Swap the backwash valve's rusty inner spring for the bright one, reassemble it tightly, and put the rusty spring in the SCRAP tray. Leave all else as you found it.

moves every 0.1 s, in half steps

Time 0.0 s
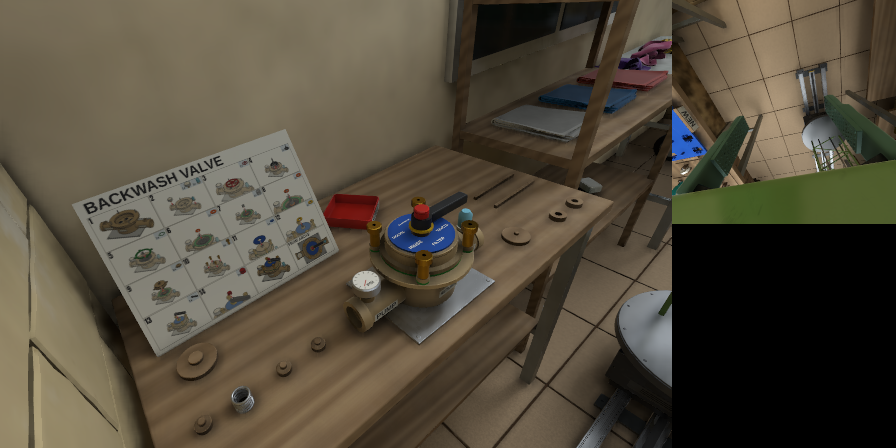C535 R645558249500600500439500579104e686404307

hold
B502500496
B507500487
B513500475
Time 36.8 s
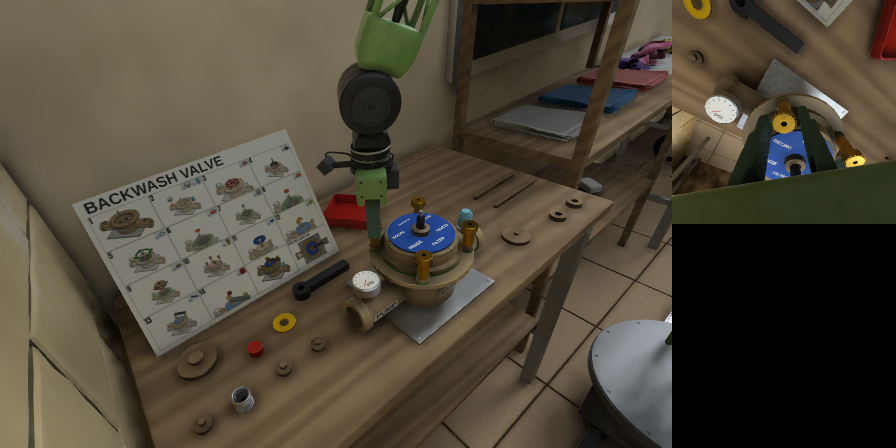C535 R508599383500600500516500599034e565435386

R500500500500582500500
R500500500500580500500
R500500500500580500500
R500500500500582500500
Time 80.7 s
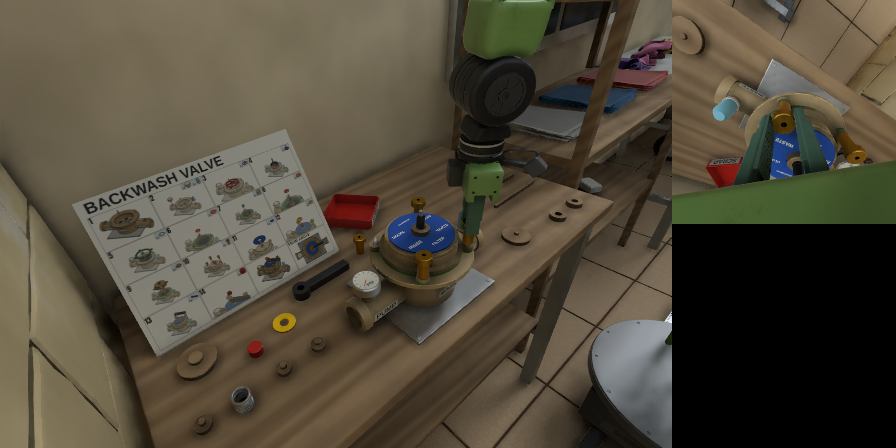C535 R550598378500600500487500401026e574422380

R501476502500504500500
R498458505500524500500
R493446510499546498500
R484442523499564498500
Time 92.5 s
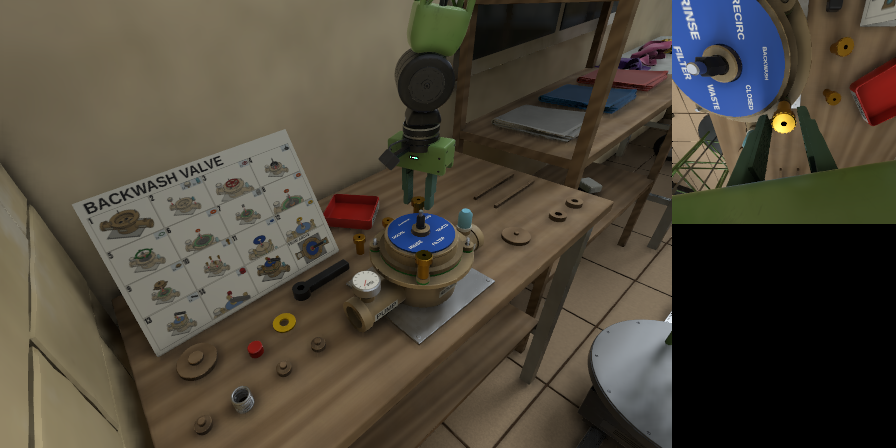C535 R532599401500600500426500567034e570427399

R500500500500582500500
R500500500500582500500
R500500500500582500500
R500500500500582500500
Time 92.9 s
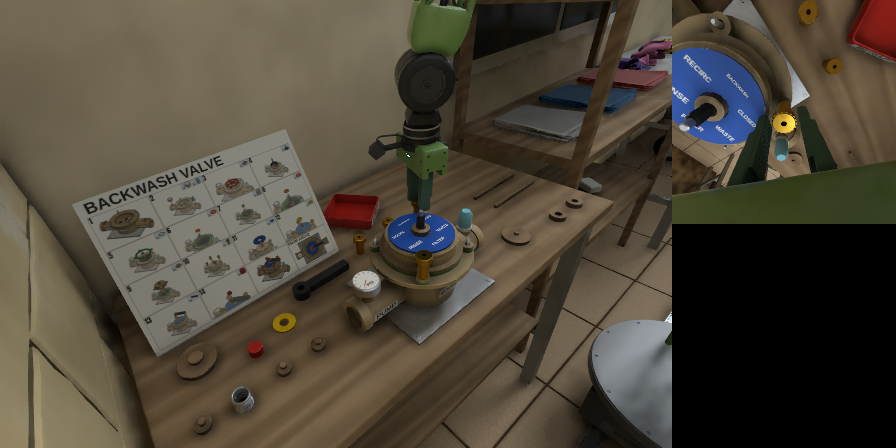C535 R532599401500600500479500598034e570427399

R500500500500582500500
R500500500500582500500
R500500500500580500500
R500500500500580500500
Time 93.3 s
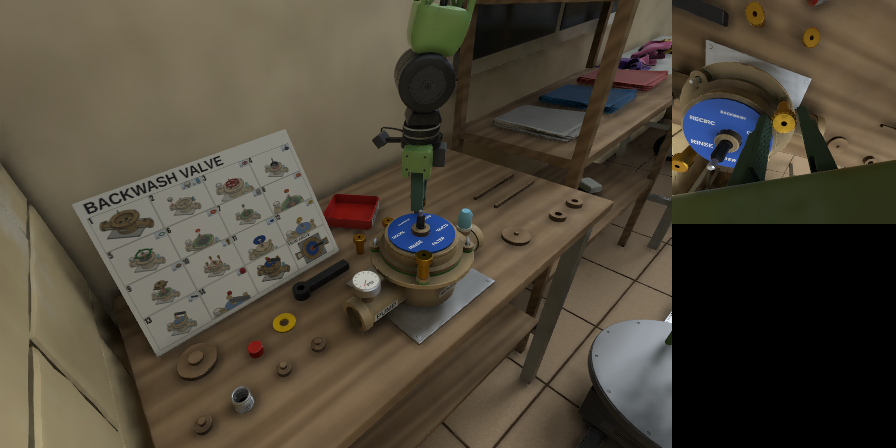C535 R532599401500600500539500592034e570427399

R500500500500582500500
R500500500500582500500
R500500500500582500500
R500500500500582500500
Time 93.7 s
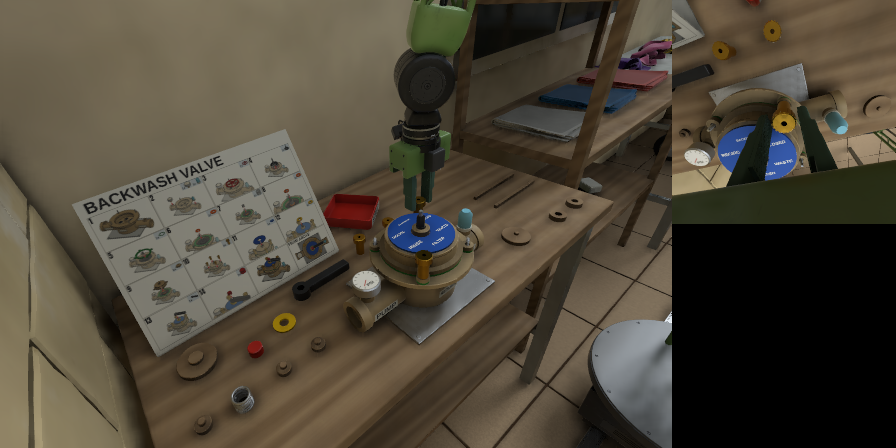C535 R532599401500600500586500552034e570427399

R500500500500582500500
R500500500500582500500
R500500500500580500500
R500500500500580500500
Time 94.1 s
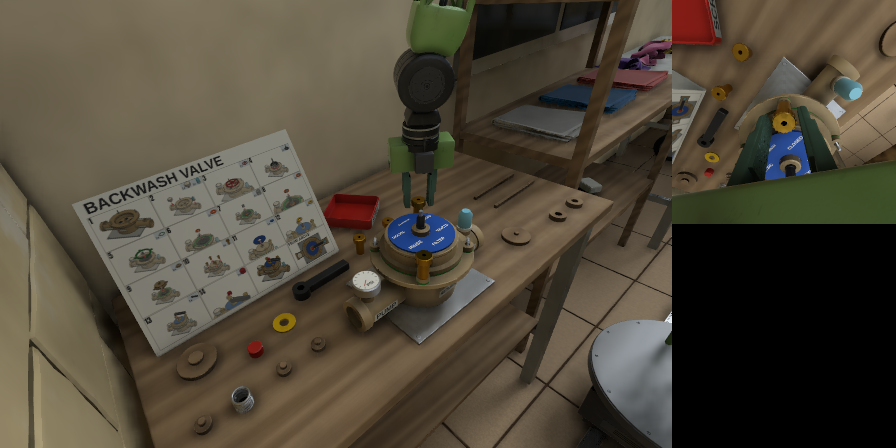C535 R532599401500600500600500493034e570427399

R500500500500582500500
R500500500500582500487
R500500500500538500500
R500500500500472500500
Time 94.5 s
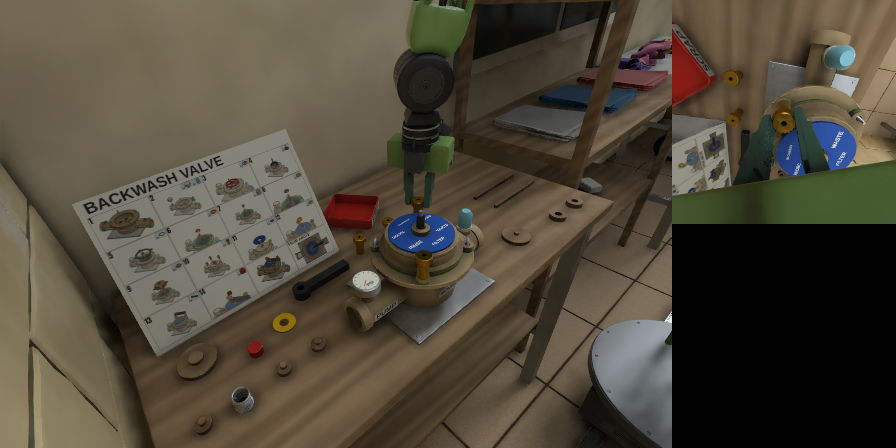C535 R532599401500600500590500457026e570427399

R500500500500430500500
R500500500500418500500
R500500500500418500492
R500500500500418500500
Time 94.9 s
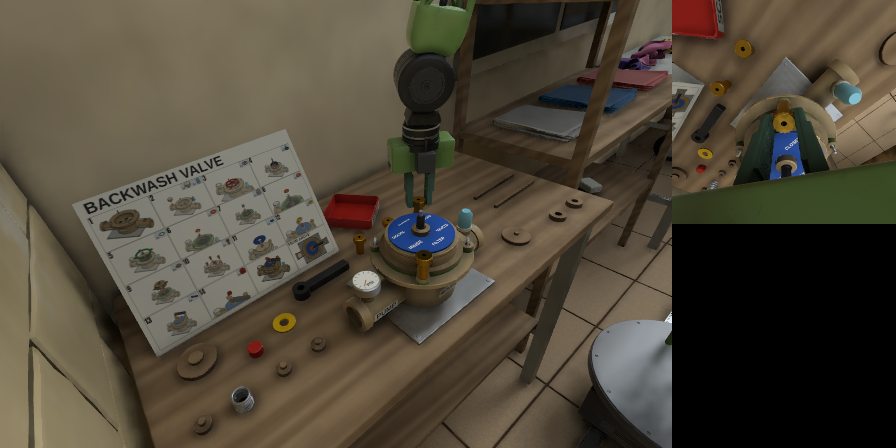C535 R532599401500600500599500515026e570427399

R500500500500418500500
R500500500500418500500
R500500500500418500500
R500500500500418500500
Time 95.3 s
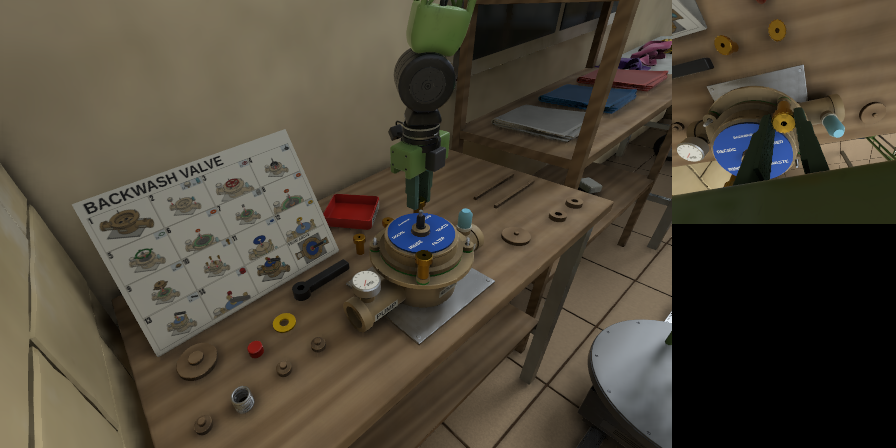C535 R532599401500600500571500570026e570427399

R500500500500418500500
R500500500500420500500
R500500500500420500500
R500502500500418500500
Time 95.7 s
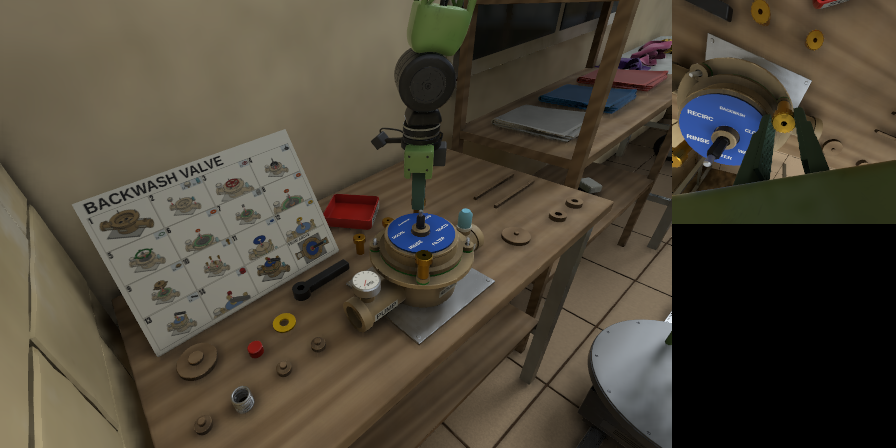C535 R532599401500600500518500598026e570427399

R500502500499418498500
R500502500499418498500
R500502500500418500500
R500502500498418501500
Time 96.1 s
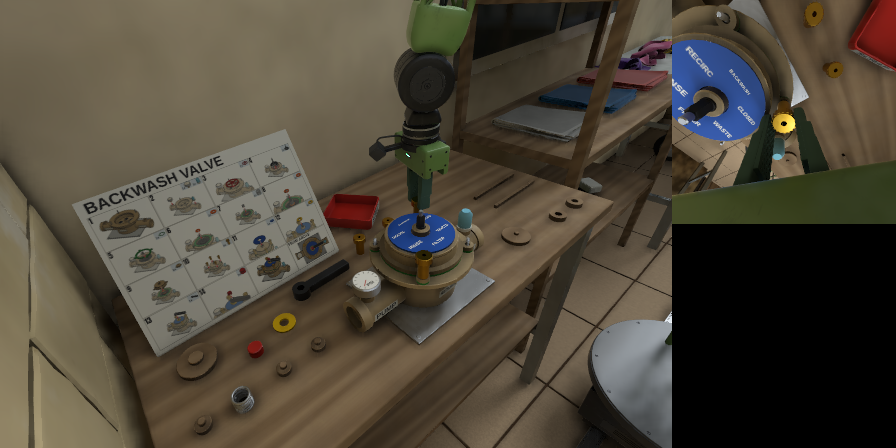C535 R532599402500600500457500590026e570427399

R500502500500418500500
R500502500500418500500
R500502500500418500500
R500502500500418500500
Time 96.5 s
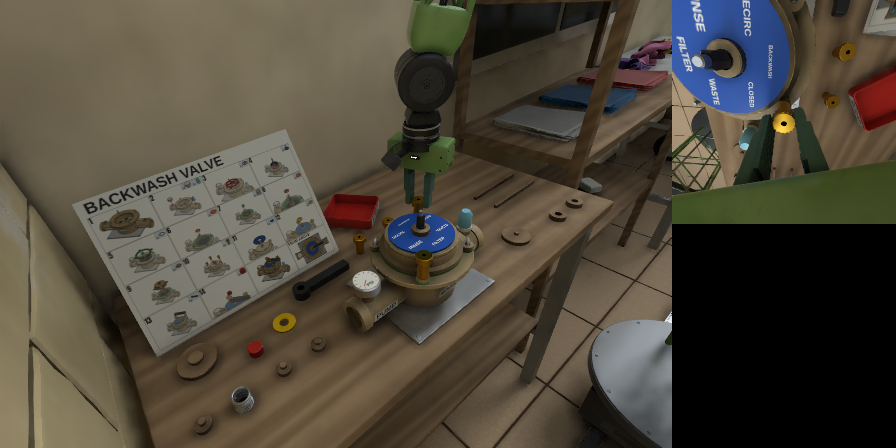C535 R532599402500600500412500548026e570427399

R500502500500418500500
R500502500500420500500
R500502500500420500500
R500502500500418500500
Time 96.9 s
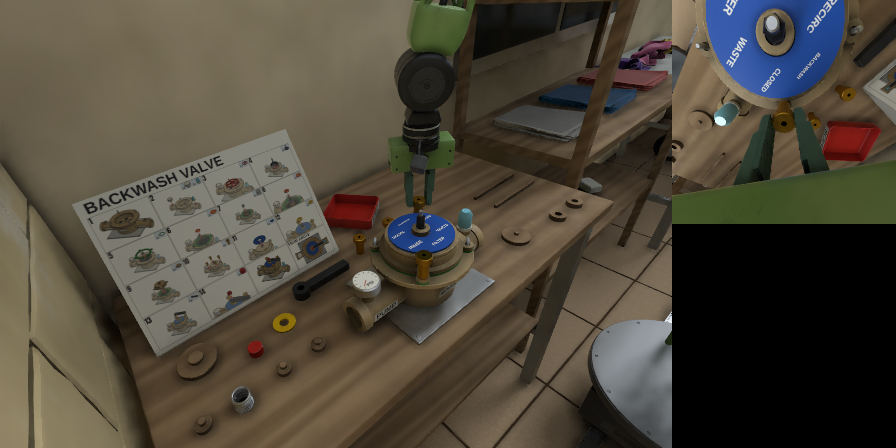C535 R532599402500600500401500489026e570427399

R500502500500418500500
R500502500500418500500
R500502500500418500500
R500502500500418500500
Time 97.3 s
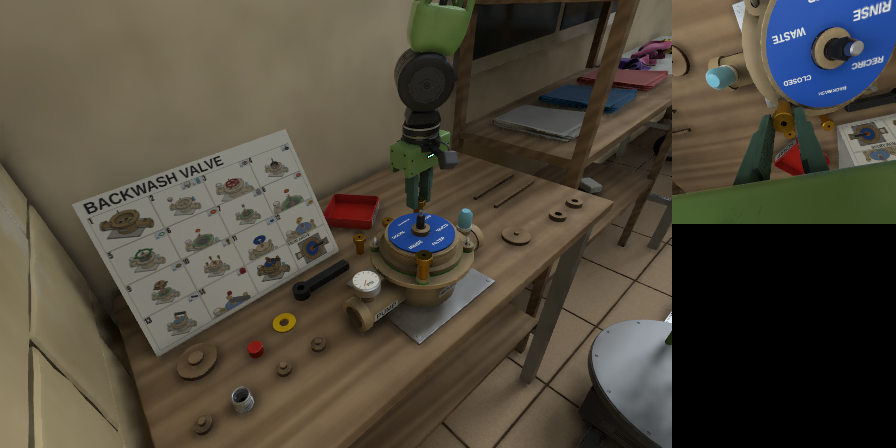C535 R532599402500600500426500433026e570427399

R500502500500418500500
R500502500500420500500
R500502500500430500500
R500502500500460500500
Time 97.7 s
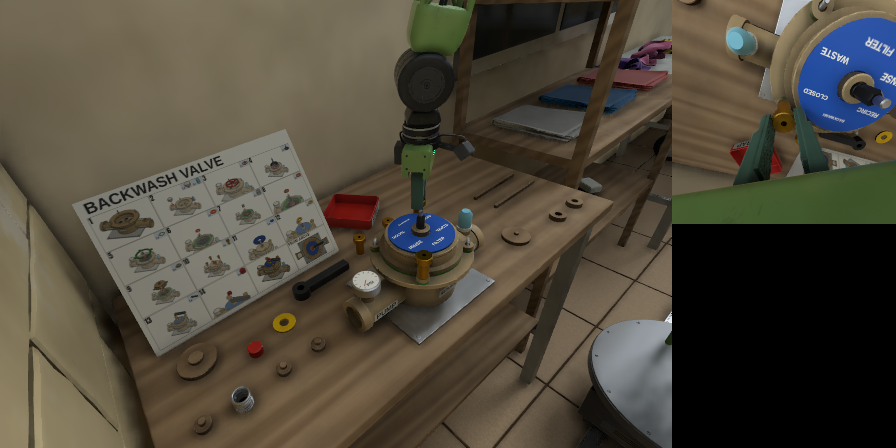C535 R532599401500600500472500404026e570427399

R500502500500486500500
hold
hold
R500502500500536500510
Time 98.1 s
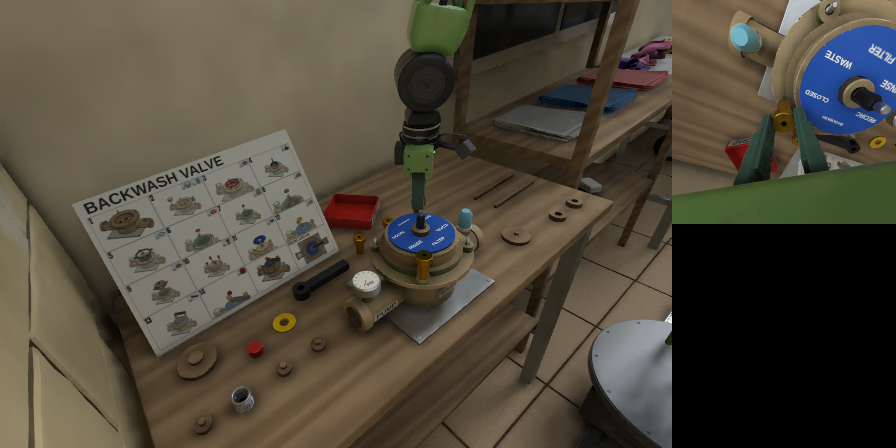C535 R532599401500600500472500404026e570427399

R500502500500572500508
R500502500500584500500
R500500500500582500500
R500500500500582500500
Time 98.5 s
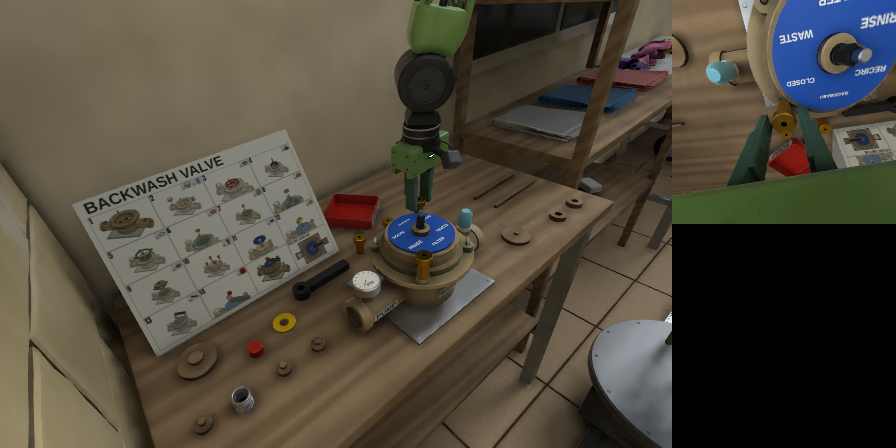C535 R532599401500600500421500438034e570427399

R500500500500582500500
R500500500500582500500
R500500500500582500500
R500500500500582500500
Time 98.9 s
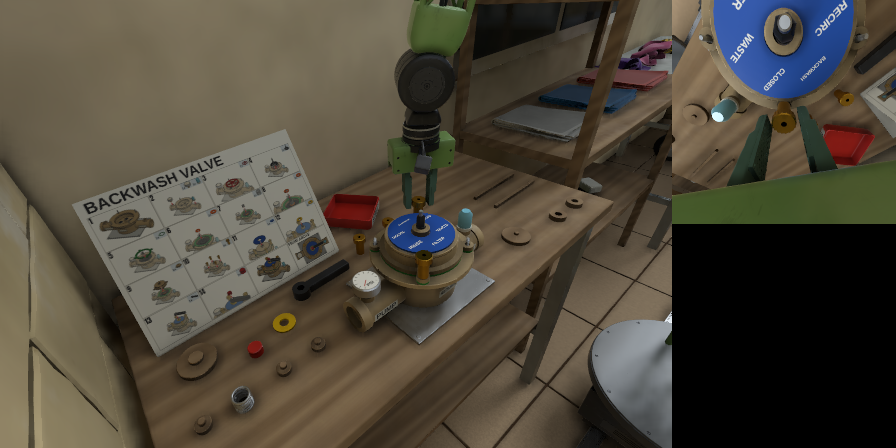C535 R532599401500600500400500496034e570427399

R500500500500582500500
R500500500500580500500
R500500500500580500500
R500500500500582500500
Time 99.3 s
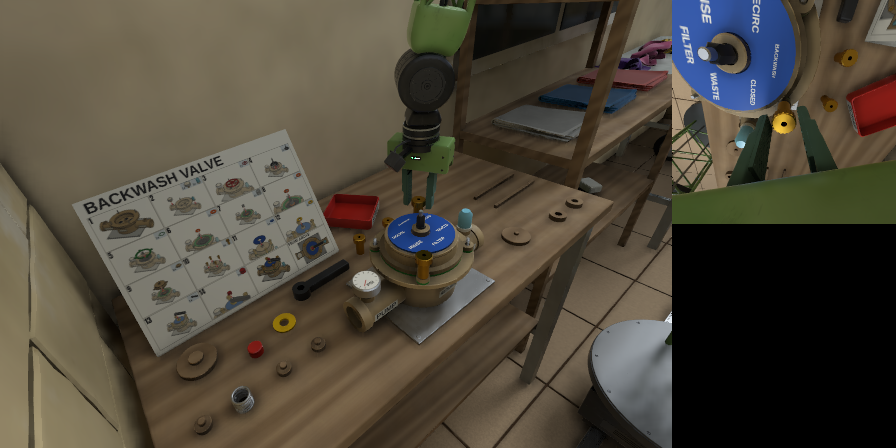C535 R532599401500600500416500554034e570427399

R500500500500582500500
R500500500500582500500
R500500500500582500500
R500500500500582500500
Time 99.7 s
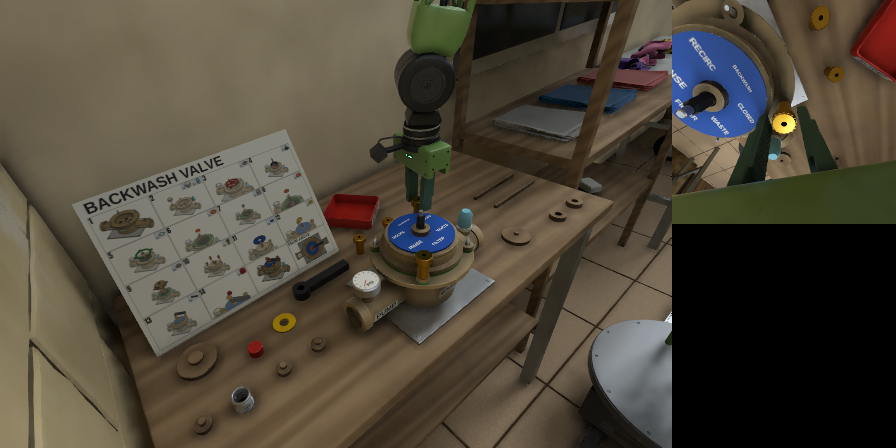C535 R532599401500600500464500593034e570427399

R500500500500582500500
R500500500500582500500
R500500500500580500500
R500500500500580500500
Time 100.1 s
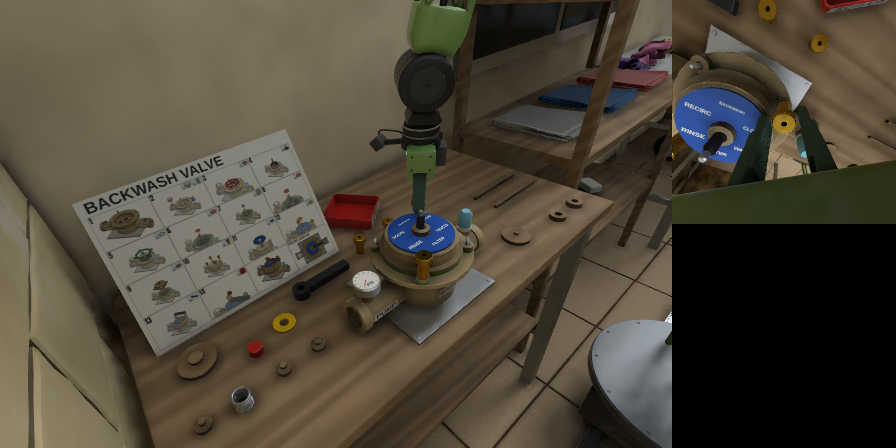C535 R532599401500600500524500597034e570427399

R500500500500582500500
R500500500500582500500
R500500500500582500500
R500500500500582500500
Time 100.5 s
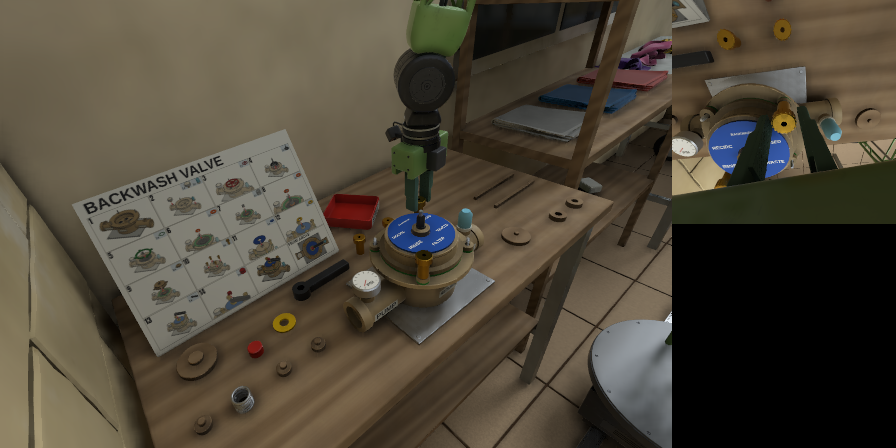C535 R532599401500600500576500564034e570427399

R500500500500582500500
R500500500500582500500
R500500500500582500500
R500500500500580500500
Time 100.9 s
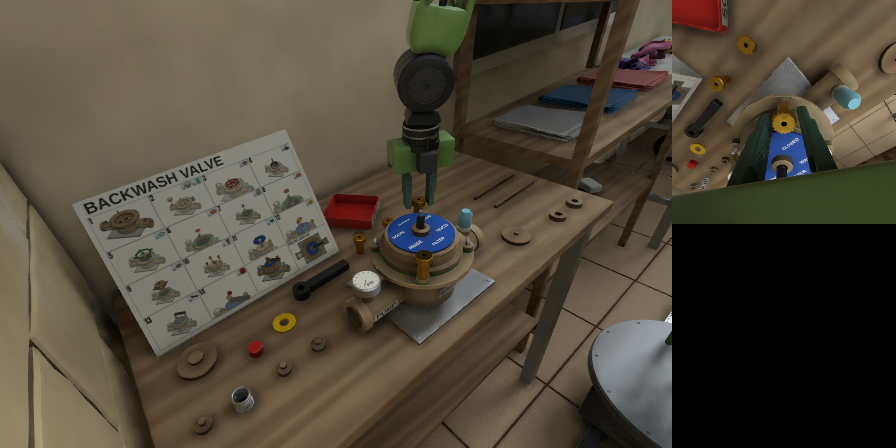C535 R532599401500600500600500508034e570427399

R500500500500556500487
R500500500500492500500
R500500500500440500500
R500500500500420500500
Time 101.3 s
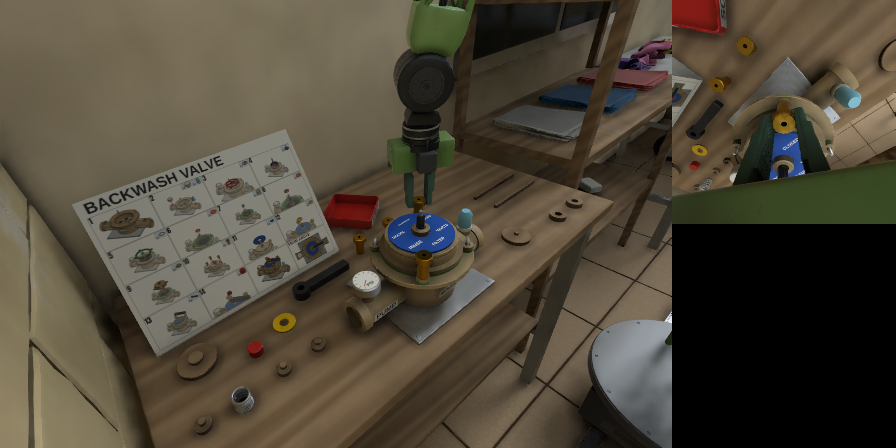C535 R532599401500600500598500521026e570427399

R500500500500418500500
R500500500500418500492
R500500500500418500500
R500500500500418500500
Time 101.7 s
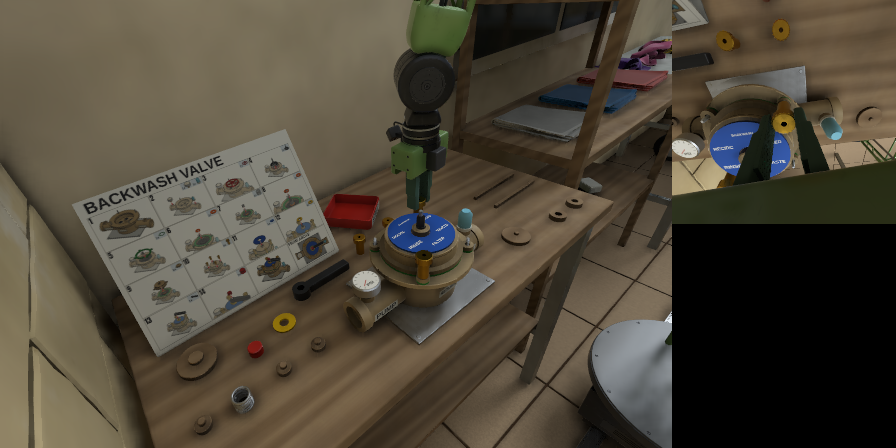C535 R532599401500600500567500574026e570427399

R500500500500418500500
R500500500500418500500
R500500500500418500500
R500500500500418500500
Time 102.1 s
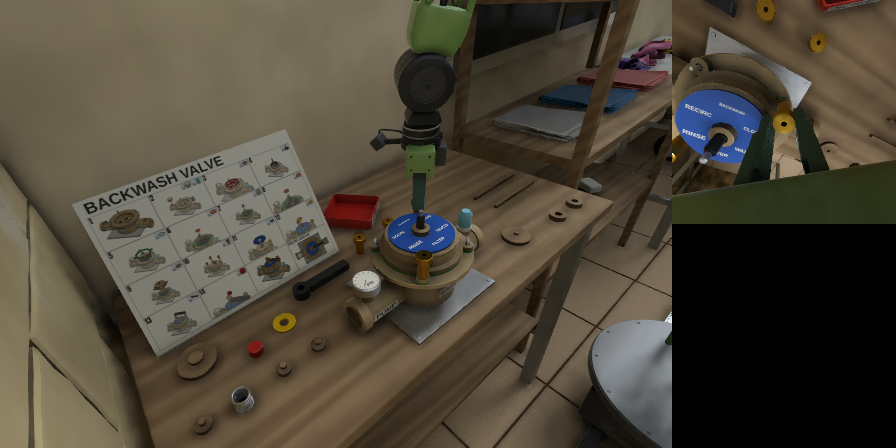C535 R532599401500600500511500599026e570427399

R500500500500418500500
R500500500500418500500
R500500500500418500500
R500500500499418498500
